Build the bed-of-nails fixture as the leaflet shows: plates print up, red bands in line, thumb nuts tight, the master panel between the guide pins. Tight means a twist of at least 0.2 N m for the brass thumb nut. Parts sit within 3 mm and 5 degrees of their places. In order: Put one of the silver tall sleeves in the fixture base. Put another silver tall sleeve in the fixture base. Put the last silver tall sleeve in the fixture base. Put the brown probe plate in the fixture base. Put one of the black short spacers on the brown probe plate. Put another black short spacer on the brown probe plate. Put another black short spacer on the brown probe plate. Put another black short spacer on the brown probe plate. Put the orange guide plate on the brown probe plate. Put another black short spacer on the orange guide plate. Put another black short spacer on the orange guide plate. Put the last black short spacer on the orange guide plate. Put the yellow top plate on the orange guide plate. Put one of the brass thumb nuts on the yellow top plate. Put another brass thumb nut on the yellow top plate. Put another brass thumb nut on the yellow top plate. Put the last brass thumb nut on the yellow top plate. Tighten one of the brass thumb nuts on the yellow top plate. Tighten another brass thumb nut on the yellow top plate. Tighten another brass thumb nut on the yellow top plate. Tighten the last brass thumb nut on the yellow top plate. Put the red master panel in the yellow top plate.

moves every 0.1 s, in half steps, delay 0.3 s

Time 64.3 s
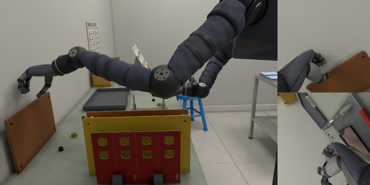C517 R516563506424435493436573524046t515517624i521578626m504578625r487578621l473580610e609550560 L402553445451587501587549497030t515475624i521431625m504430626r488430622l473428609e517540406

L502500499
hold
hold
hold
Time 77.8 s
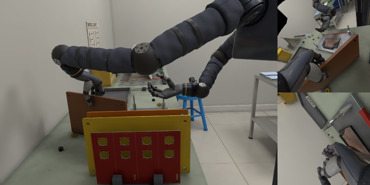C517 R516563506424435493436573524046t515517624i521578626m504578625r487578621l473580610e609550560 L453571462499600497434497425025t515473624i521433625m504434625r487433621l473431609e505524415

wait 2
L500498500
L500484500
L500468500
L500460500e494482492
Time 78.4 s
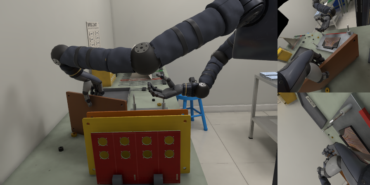C517 R516563506424435493436573524046t515517624i521578626m504578625r487578621l473580610e609550560 L453571461499600497434497425025t515473624i521433625m504434625r487433621l473431609e505524415

L503460501
L503460501
L500462500500498500500t500499500i500501500r500501500l499501500
L500476500500490500500
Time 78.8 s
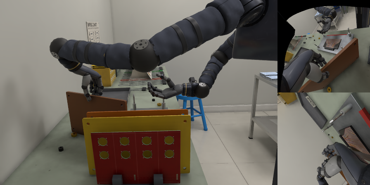C517 R516563506424435493436573524046t515517624i521578626m504578625r487578621l473580610e609550560 L452564461499600497434497425025t515473624i521433625m504434625r487433621l473431609e504522414

L500492500500478500500
L500498500502462499500
L502498499503448501500
L502498499501440502500
